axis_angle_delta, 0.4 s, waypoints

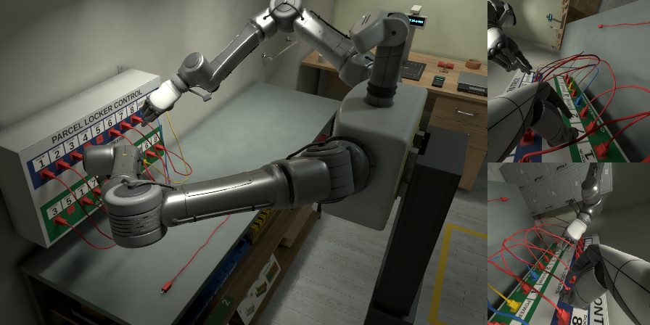R 737 17 365, 63 2 -77, 1 100 3, 10, tips 16 33 134, 16 71 136, 7 47 71, -11 45 64. L 759 213 259, 64 -2 -77, 1 100 -3, 10, tips 15 -32 134, 17 -70 135, 7 -47 80, -11 -43 71. Base. Camera -72 964 1028, 37 -75 -56, -89 -46 3

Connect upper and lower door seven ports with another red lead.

right position: -7.9 -1.1 -3.2; rotation: -0.01 0.66 -0.75 9.2; gripper: 1.0; thumb: 0.0 -0.2 0.0; index: 0.0 -0.2 0.0; middle: 0.0 -0.2 0.8; ring: 0.0 -0.1 0.7
left position: -6.0 1.6 6.1; rotation: -0.09 0.73 0.68 3.0; thumb: 0.0 0.0 0.0; index: 0.0 0.0 0.0; middle: 0.0 0.0 0.0; ring: 0.0 0.0 0.0
base: 0.0 0.0 0.0
